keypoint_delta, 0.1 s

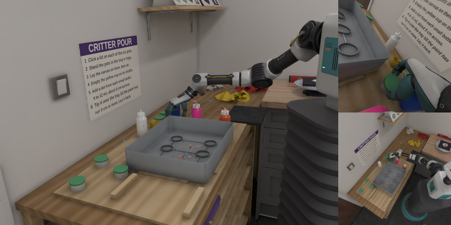R 12 507 1427, -19 98 -4, -96 -19 -20, 51, tips 14 11 124, 24 77 125, 6 77 125, -10 43 57, -22 41 52. Base. Camera 568, -1 32 95, 100 4 0

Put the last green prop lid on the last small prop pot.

R494502499490498497518505502t500508499i499497500m500496499r500500500l500500501 B500500500
